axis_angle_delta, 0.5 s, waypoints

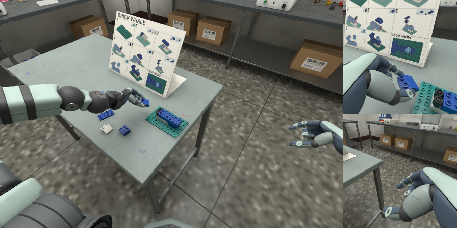R 469 -228 953, 9 71 -70, 99 -12 1, 28, tips 12 11 104, 13 67 106, 5 37 62, -8 34 55. L 524 279 876, 35 -62 -71, -86 -50 1, 16, tips 13 -19 104, 13 -59 105, 5 -36 56, -8 -34 51. Base. Camera 126 25 1332, 62 21 -76, 32 -95 0

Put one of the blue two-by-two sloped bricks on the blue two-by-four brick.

right position: 0.0 0.0 0.0; gripper: 2.8; thumb: 0.0 0.0 0.0; index: -0.1 0.1 0.0; middle: 0.0 0.0 0.0; ring: 0.0 0.0 0.0
left position: -0.8 -7.4 1.6; rotation: 0.01 -0.01 -1.00 32.8; gripper: 0.2; thumb: 0.1 -0.6 -0.1; index: 0.1 0.5 -0.1; middle: 0.0 0.0 0.0; ring: 0.0 0.0 0.0
base: 0.0 0.0 0.0
